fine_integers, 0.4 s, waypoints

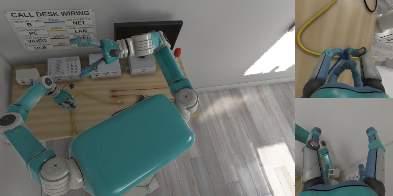R 305 51 630, 27 96 -7, 96 -27 -4, 126, tips 0 -73 123, 72 0 123, 0 72 123, -72 0 123. L 438 120 54, -44 -37 -82, -63 -52 58, 0, tips 0 15 122, 10 0 122, 0 17 79, -12 0 122. Base. Camera -116 159 1196, 30 -35 -89, -54 -83 15
30495,5144,62969,-14786,-10771,-13343,12610,0,-7255,12322,7237,0,12328,0,7237,12328,-7237,0,12328,43848,11963,5396,23140,-10973,-3433,0,0,1465,12227,1041,0,12218,0,1712,7895,-1170,0,12210,0,0,0

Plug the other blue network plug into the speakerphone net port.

30481,5155,62975,-14789,-10770,-13340,12610,0,-7253,12323,7235,0,12329,0,7235,12329,-7235,0,12329,44782,11857,6632,24122,-8904,-2820,0,0,1440,12236,-733,0,11211,0,1684,7872,682,0,11076,0,0,-1
